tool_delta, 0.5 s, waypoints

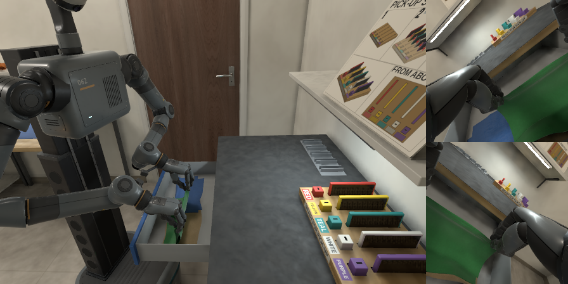R -143 594 584, 27 96 -1, 96 -27 -5, 0, tips 16 34 123, 23 47 124, 6 47 124, -13 47 121. L -133 595 782, 27 96 -1, -96 27 5, 0, tips 17 -36 123, 24 -50 125, 6 -47 124, -13 -47 121. Base. Camera 1379, -2 45 89, 100 5 0

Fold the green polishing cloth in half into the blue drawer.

R499516527493500500500t505531486i499481491m500490494r500500500 L500483528507500500500t504469486i498522490m500509495r500500500
